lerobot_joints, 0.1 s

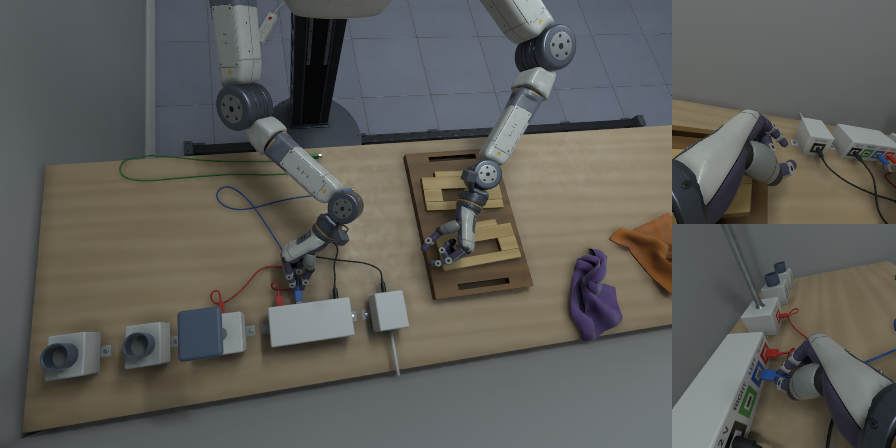R joints 46 4 -53 59 -20 -91 156, 714 -152 33, 75 -6 -66, -12 -99 -4, 0, tips 14 40 124, 16 55 126, 6 44 65, -10 42 58, -22 41 53. L joints 57 47 -82 82 -19 -6 150, 686 165 86, 31 -77 -56, -95 -24 -18, 12, tips 14 -28 124, 15 -66 125, 6 -44 74, -10 -40 66, -22 -39 60. Torso joints 707. Base. Camera 826 -188 907, -28 16 -95, 13 98 13
{"right_j1.pos": 45.6, "right_j2.pos": 4.0, "right_j3.pos": -53.2, "right_j4.pos": 59.2, "right_j5.pos": -19.6, "right_j6.pos": -90.5, "right_j7.pos": 156.0, "right_grip.pos": 0, "right_thumb_x.pos": 14.1, "right_thumb_y.pos": 39.5, "right_thumb_z.pos": 124.5, "right_index_x.pos": 16.5, "right_index_y.pos": 54.8, "right_index_z.pos": 126.4, "right_middle_x.pos": 6.2, "right_middle_y.pos": 44.4, "right_middle_z.pos": 64.9, "right_ring_x.pos": -10.4, "right_ring_y.pos": 41.8, "right_ring_z.pos": 58.1, "right_little_x.pos": -21.7, "right_little_y.pos": 40.9, "right_little_z.pos": 52.6, "left_j1.pos": 56.8, "left_j2.pos": 47.4, "left_j3.pos": -82.1, "left_j4.pos": 82.0, "left_j5.pos": -18.8, "left_j6.pos": -6.3, "left_j7.pos": 150.0, "left_grip.pos": 13, "left_thumb_x.pos": 14.5, "left_thumb_y.pos": -27.7, "left_thumb_z.pos": 124.0, "left_index_x.pos": 14.9, "left_index_y.pos": -66.3, "left_index_z.pos": 125.4, "left_middle_x.pos": 6.2, "left_middle_y.pos": -43.8, "left_middle_z.pos": 73.9, "left_ring_x.pos": -9.7, "left_ring_y.pos": -40.4, "left_ring_z.pos": 65.8, "left_little_x.pos": -21.5, "left_little_y.pos": -38.9, "left_little_z.pos": 59.5, "t1.pos": 707.0, "forward.pos": 0.0, "left.pos": 0.0, "turn_left.pos": 0.0}

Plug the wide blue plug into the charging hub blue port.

{"right_j1.pos": 46.8, "right_j2.pos": 2.8, "right_j3.pos": -53.0, "right_j4.pos": 56.2, "right_j5.pos": -19.6, "right_j6.pos": -88.9, "right_j7.pos": 156.2, "right_grip.pos": 0, "right_thumb_x.pos": 16.1, "right_thumb_y.pos": 48.2, "right_thumb_z.pos": 121.4, "right_index_x.pos": 18.3, "right_index_y.pos": 44.0, "right_index_z.pos": 122.7, "right_middle_x.pos": 6.2, "right_middle_y.pos": 44.4, "right_middle_z.pos": 64.7, "right_ring_x.pos": -10.2, "right_ring_y.pos": 42.9, "right_ring_z.pos": 57.1, "right_little_x.pos": -21.7, "right_little_y.pos": 41.9, "right_little_z.pos": 51.9, "left_j1.pos": 56.8, "left_j2.pos": 47.2, "left_j3.pos": -82.1, "left_j4.pos": 81.6, "left_j5.pos": -18.8, "left_j6.pos": -6.1, "left_j7.pos": 150.0, "left_grip.pos": 13, "left_thumb_x.pos": 14.5, "left_thumb_y.pos": -27.8, "left_thumb_z.pos": 124.0, "left_index_x.pos": 14.6, "left_index_y.pos": -65.9, "left_index_z.pos": 125.4, "left_middle_x.pos": 6.2, "left_middle_y.pos": -44.1, "left_middle_z.pos": 73.4, "left_ring_x.pos": -9.8, "left_ring_y.pos": -40.6, "left_ring_z.pos": 65.2, "left_little_x.pos": -21.0, "left_little_y.pos": -39.1, "left_little_z.pos": 59.0, "t1.pos": 707.0, "forward.pos": 0.0, "left.pos": -0.2, "turn_left.pos": 0.0}
